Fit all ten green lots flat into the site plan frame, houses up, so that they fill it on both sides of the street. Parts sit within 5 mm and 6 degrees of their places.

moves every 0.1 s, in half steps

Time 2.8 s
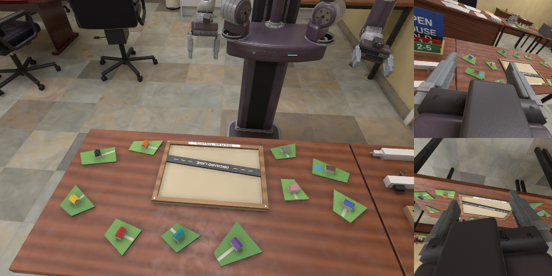C546 R493625478493592462596516521094e531518530 L634611433463511408407486535094e649536493

hold
B502498500
B508493501
B516486501
L494500494 B524480502
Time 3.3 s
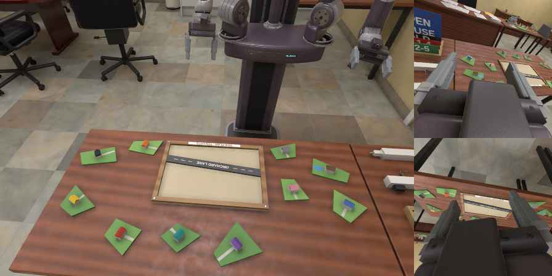C546 R489624475492592462596517522094e527518527 L631610429464511407407486535094e645536490

B531474503
B537468503
B542463503
B545461503
B548459504
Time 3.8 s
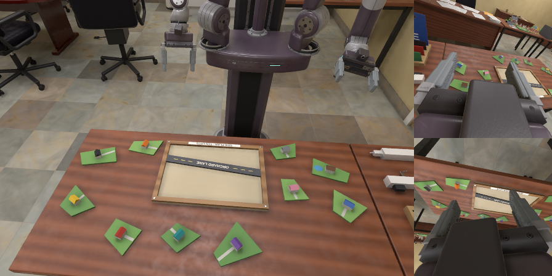C546 R468625453493592462596517523094e507519508 L609611410465511407407486534094e625536472

B550457504
B550456504
B550457504
B547460504
B543463504
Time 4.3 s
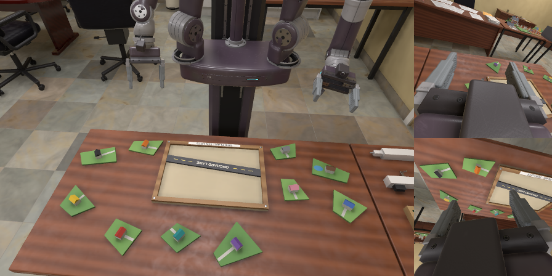C546 R442625428494592462596516524094e481518483 L585611386466512407406486532094e600536449

B539466503
B534471503
R500498502 B526478502
B518484502
B511491501
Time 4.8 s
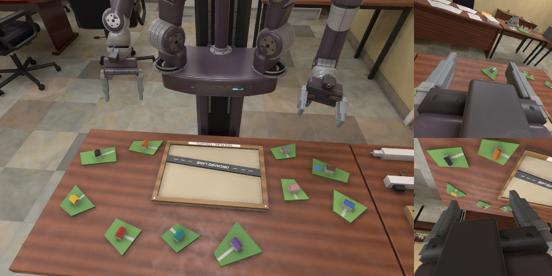C546 R428625413494592462595516525094e465518467 L571611373467512406406486531094e584536434

hold
hold
hold
hold
hold
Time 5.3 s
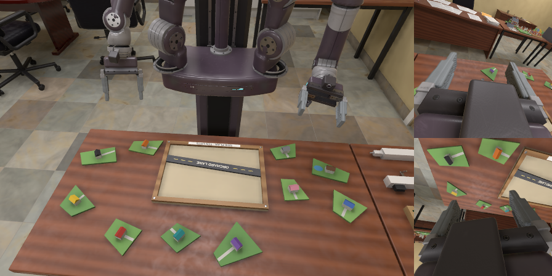C546 R429625413494592462595517525094e464518466 L572611373467511406406486531094e583536433

hold
hold
hold
R491502493503486508500 L499514512507510489500
R481504483505472514500 L498530520515522481500
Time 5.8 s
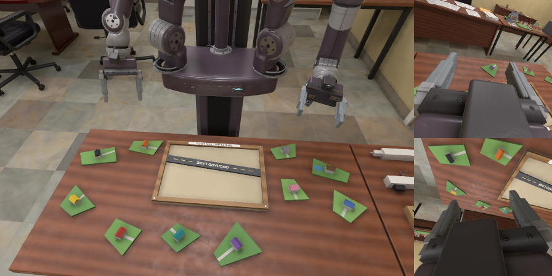C546 R428625413494592462594519529094e463519465 L571612374465514407407488534094e584536434

R476504480505466516500 L498534524516526479500
R476504480505466518500 L498534524516526477460
R478504480505468518500 L500534526516526477460
R478504478505468518500 L500534526516526477461
R478504478505468516500 L498536526518526476500
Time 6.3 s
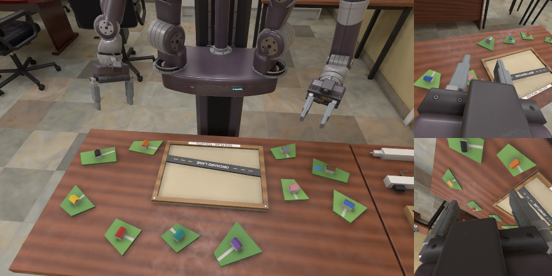C546 R421626406490593465573530561094e457519459 L571623382448539424418501557044e586535436

R478504478503468516500 L500534524516524479500
R478504478503466516500 L500534526516524479500
R478504480505466518500 L502534528516526477500
R478504480505468518500 L502534526516526477500
R478506476505468516500 L500534526518526476500
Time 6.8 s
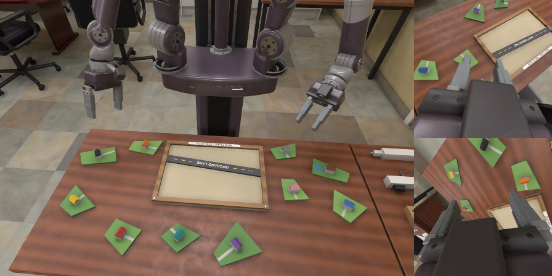C546 R415628400486593466545536581094e453521453 L572633389442561445435507576044e586533435

R480506476505468516500 L500532528518524476500
R480506478505468516500 L502534528516524477500
R480504478505468516500 L504534528516526479500
R480504476505466518500 L504532530516526477500
R482506475505466518500 L504532528516524477500
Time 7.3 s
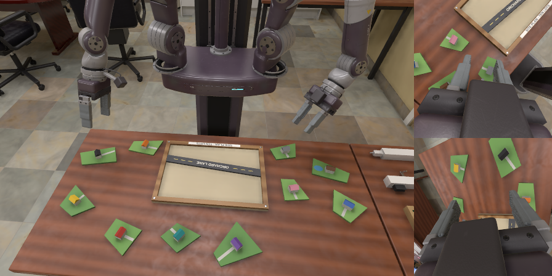C546 R410630393482593467511535593094e448523447 L573642397447579469457506590044e584533432

R482506475505468516500 L504532528516524477500
R480506476503468516500 L506532530518526476500
R482506475503468516500 L506528526516524479500
R484506475505468516500 L503516516509514487500
R484506475505468518500
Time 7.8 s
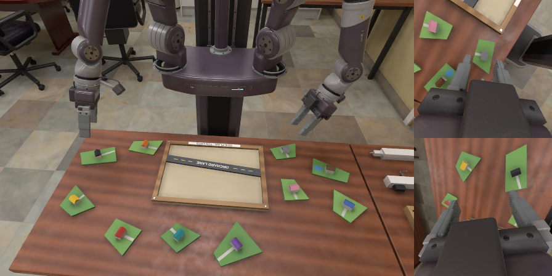C546 R405632385479591466477530593094e445526441 L574649402457590489475500597044e582533428

R484506473505468518500
R484506475505466516500 L500500502
R484506473505466516500
R484506475505468516500
R486508475505468518500
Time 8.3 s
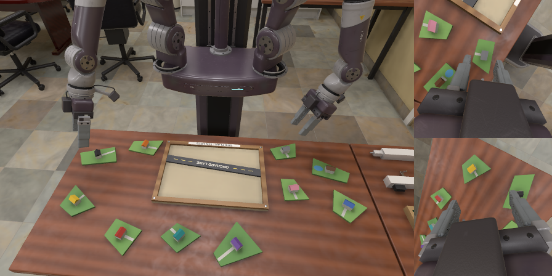C546 R400634378476590464445518581094e441529436 L574649403457590489475500597044e582533427

R486508473505468518500
R486506473505468516500
R488506473505468516500
R488508475505468518500
R488508477505470516500
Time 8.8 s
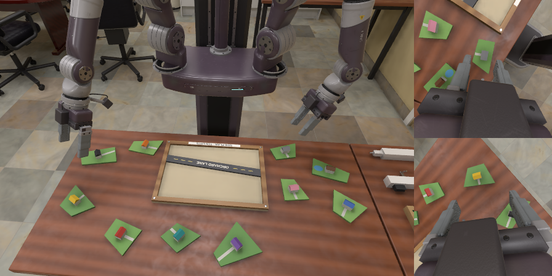C546 R397637370473588461421503561094e438533430 L574649403457590489475500597044e582533427

R493504487503482510500
hold
hold
R500496502
hold
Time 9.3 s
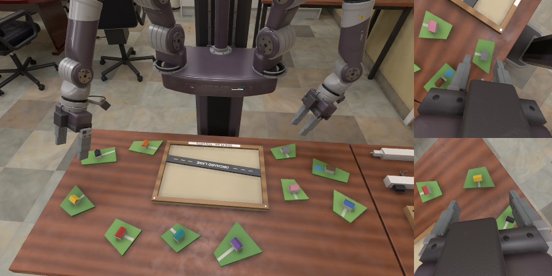C546 R396637369472588460418500557094e438534429 L574649403457590489475500597044e582533427

hold
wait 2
L500498504
R500498504
L498498504
hold
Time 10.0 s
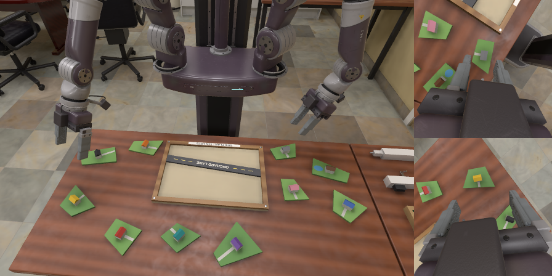C546 R396637369472588460418500557094e438534429 L574649403457590489475500597044e582533428

L500498502
hold
R502502502 L500504500
R502514502e500516500 L500516502e498518500
R500532502e500534500 L500532502e498534502
R500544502e498544500 L500544502e500544498
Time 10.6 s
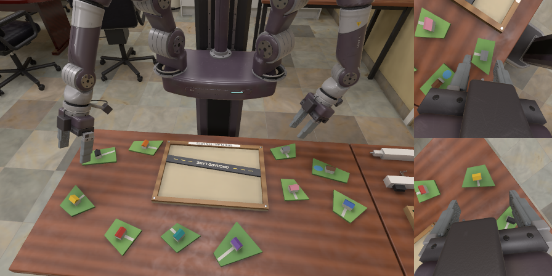C546 R396642369472588460418500557094e438538429 L574654403457590489475500597044e582537428

R500548500e498548496 L500550500e504548494
R500548500e498548496 L500548500e502548496
R500542502e500544500 L500542502e498544500
R500532502e502538506 L500532502e494536506
R500516502e505524508 L500516502e493522507
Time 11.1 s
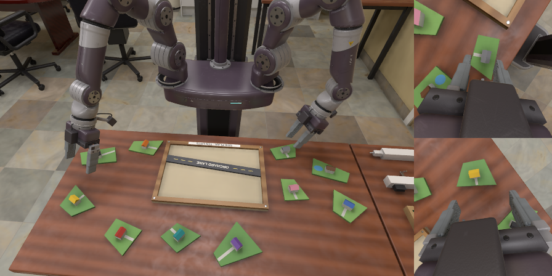C546 R396654369472588461418500557094e438550429 L574666403457590489475500597044e582549427

Le496506504
R500498502
L500500502
hold
hold
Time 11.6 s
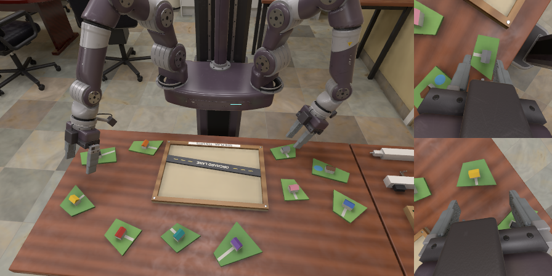C546 R396654369472588460418500557094e438551429 L574666403457590489475500597044e582550428

L498512504
L494530506502500500500
L490540505
L486538499
L486532499
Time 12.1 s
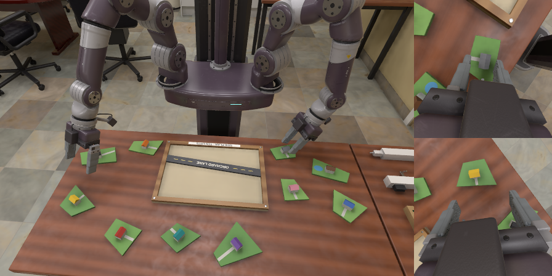C546 R396654369472588460418500557094e438551429 L572674403457590490475499597044e584555423

L490522499500500500460
L492514501500500500460
L496508500498500500475
hold
hold
L496504502
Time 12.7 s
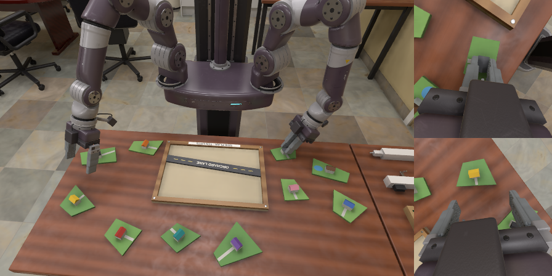C546 R396654369472588460418500557094e438551429 L570676403457590489475500597020e585558421

L496500502
L498488502
L498472500
L498458500
L500454502
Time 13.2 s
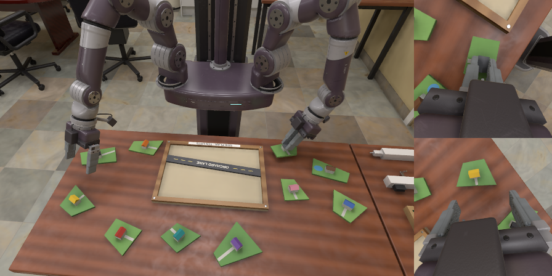C546 R396654369472588460418500557094e438551429 L570670403457590489475500597020e582553424

L500468502
L500486502
hold
hold
L472476502502502500500
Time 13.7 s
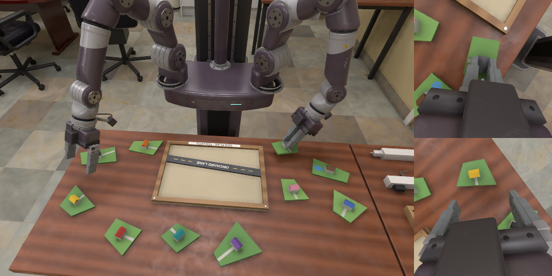C546 R396654369472588460418500557094e438551429 L569667403457590490475499597020e580550426

L442454503502506500500
L416462503502510500500
L402482504502510502500
L398492504502510504500
L400496504502510504500
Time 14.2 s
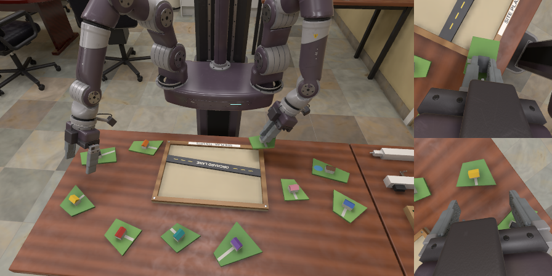C546 R396654369472588460418500557094e438551429 L545661403458590496483497599020e565544430

L398496504502510504500
L394496504502512502500
L396496506502512502500e450504500
L398498506502510504500e452506498
L398498506502510504500e451506492
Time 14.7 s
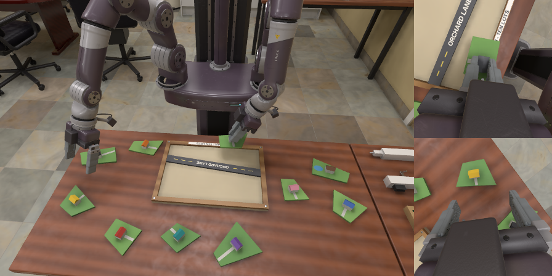C546 R396654369472588460418500557094e438551429 L518661404458591503494494600020e551545429

L396496504502510504500e447506488
L398496504502510504500e447510490
L398496506504510502500e445514492
L398496506504510502500e443516490
L400498504502510502500
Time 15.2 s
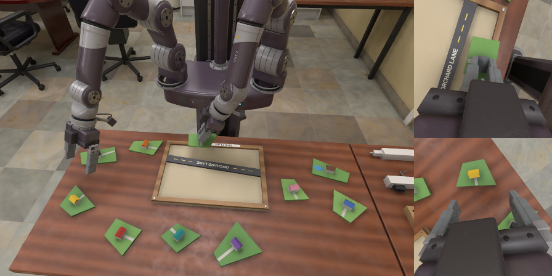C546 R396654369472588460418500557094e438551429 L490661404459591510503491600020e535547426

L402508504502510502500
L410518505502510502500
L434530505502508502500
L462536503
L484532501
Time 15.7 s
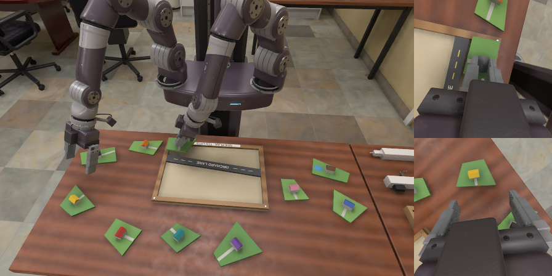C546 R396654369472588460418500557094e438551429 L473668405460590514509489599020e521555421

L494522500
L500512500
L502504502
hold
L502498502500502500500
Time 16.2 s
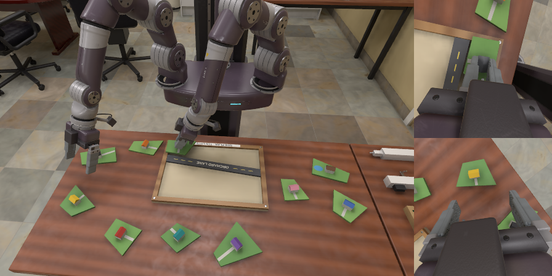C546 R396654369472588460418500557094e438551429 L472670405459590514509489599020e519558420

hold
hold
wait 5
L510498497
L516498495
L512500497498500500500
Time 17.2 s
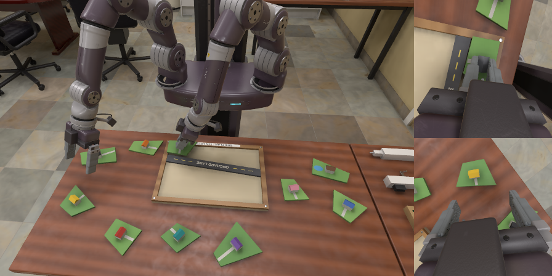C546 R396654369472588460418500557094e438551429 L474670404459590514510489599020e520557419

L506504500
L502506502
L502508500
L502508500
L502506502
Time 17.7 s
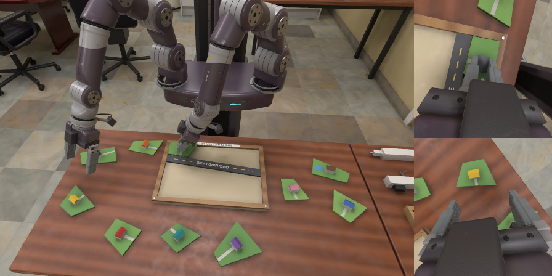C546 R396654369472588460418500557094e438551429 L474672404459590513510490599020e519559418

L502502500
L500500498
L500502500492500503500
L502504502486500503500
L502502502484500503500
